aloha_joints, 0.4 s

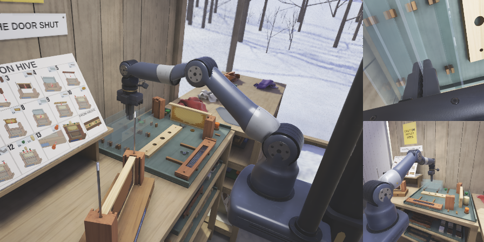R joints 5 67 28 0 85 85, 716 -61 137, 0 0 -100, -100 1 0, 3. Torso joints 556. Base. Camera 80 797 639, 36 -83 -43, -89 -44 9
[0.095, 1.174, 0.481, 0.002, 1.483, 1.483, 0.03, 0.556, 0.000, 0.000, 0.000]

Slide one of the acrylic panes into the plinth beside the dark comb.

[0.086, 1.127, 0.322, 0.001, 1.691, 1.484, 0.00, 0.556, 0.000, 0.000, 0.000]
